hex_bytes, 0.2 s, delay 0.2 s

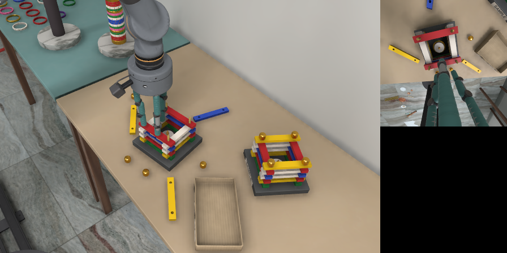R -72 629 601, 1 100 1, 99 0 -17, 43. Camera 760, 3 73 68, 100 -4 0

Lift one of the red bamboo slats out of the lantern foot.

8067F68747FF7F2800A91
